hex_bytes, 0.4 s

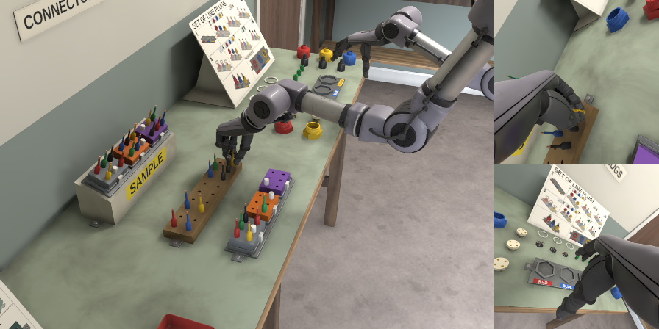R 321 644 1503, -19 97 13, -74 -23 63, 96, tips 15 -12 123, 26 105 124, 5 106 125, -16 106 122, -40 102 103. L -35 743 1125, -16 98 -13, 62 0 -79, 2, tips 15 -38 124, 21 -55 126, 5 -56 125, -11 -40 63, -27 -38 57. Base. Camera 786, 0 56 83, 100 0 0

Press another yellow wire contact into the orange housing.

8008008008008008000008008008008008008008008008008008008008008008007BB7F86C1800800800FFF7F880580D8008127FC80080F7FE7FF7FF7CE7FF7FF7EE800800800
